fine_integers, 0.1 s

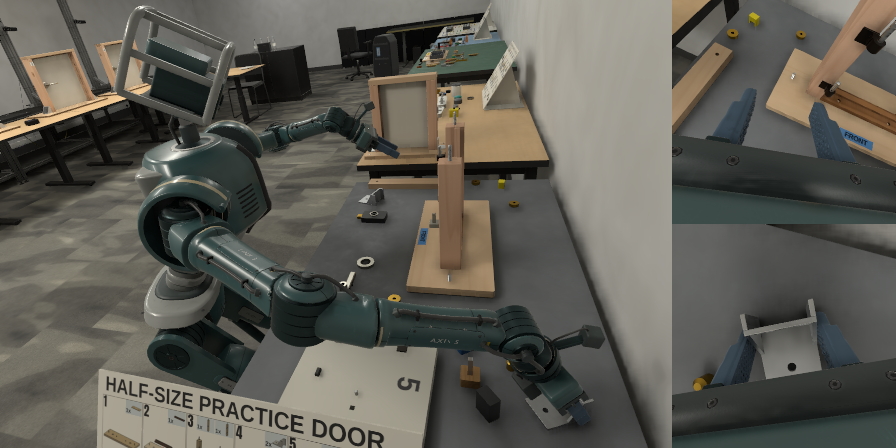R 653 -467 759, 49 7 -87, 16 -99 1, 59. L 524 305 956, 81 -8 -57, -9 -100 1, 56. Base. Camera 335 -889 1378, -2 88 -48, 99 -6 -14
65260,-46670,75936,-29988,-2411,-7938,5868,52418,30501,95613,27374,-1215,14220,5575,0,0,0

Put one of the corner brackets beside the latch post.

65282,-46680,78273,-29994,-2409,-7973,4874,52411,30504,95620,27372,-1215,14222,5575,-18,20,-2
